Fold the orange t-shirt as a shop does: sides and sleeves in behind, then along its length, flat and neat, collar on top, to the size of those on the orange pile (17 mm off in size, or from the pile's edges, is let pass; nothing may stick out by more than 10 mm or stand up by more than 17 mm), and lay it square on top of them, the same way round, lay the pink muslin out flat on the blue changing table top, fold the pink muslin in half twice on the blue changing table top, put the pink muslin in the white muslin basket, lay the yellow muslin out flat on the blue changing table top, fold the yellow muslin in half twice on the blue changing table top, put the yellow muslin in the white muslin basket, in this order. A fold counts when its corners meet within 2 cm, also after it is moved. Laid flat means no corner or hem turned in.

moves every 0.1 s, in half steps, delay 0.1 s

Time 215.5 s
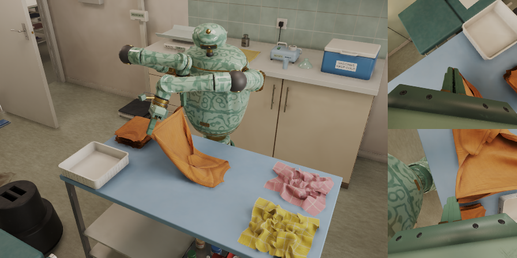C531 R483688619499600500454499411000e416632649 L448687552463586466473525593003e541638578

R500470500502500500500e506462510 L500472500502500500500e498470512
R500484498e504476506 L498486498e498484506
R500496498 L498496498
hold
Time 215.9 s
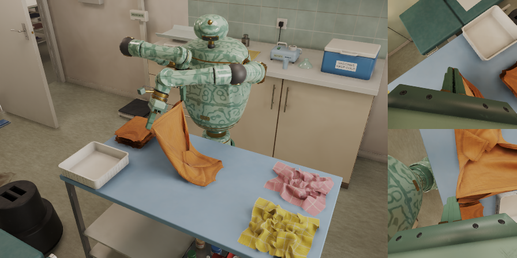C531 R483681619500600500454500411000e418624651 L448681552463587466473525593003e540632581

hold
hold
hold
B500502500
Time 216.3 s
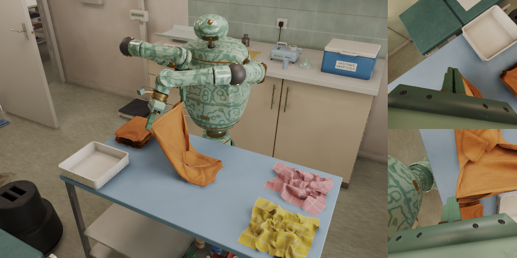C531 R483682619500600500454500411000e418624651 L448681552463587466473525593003e540632581

B500510500
B499522500
B498533500
B498537500
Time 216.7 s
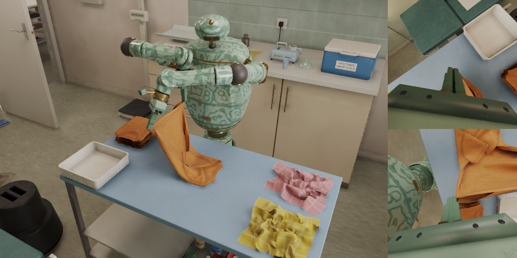C531 R485682617500600500454500411000e422624649 L451682551463587466473525593003e544632579

B499531500
B499517500
hold
hold
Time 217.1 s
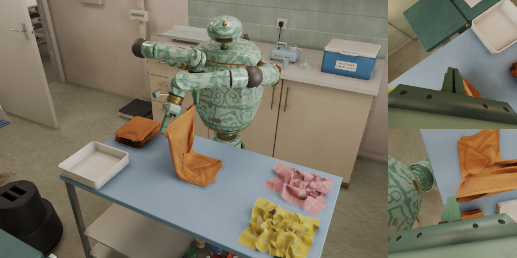C531 R499681611499600501454500411000e433624644 L464681544463587467473524593003e555632574

hold
hold
hold
hold
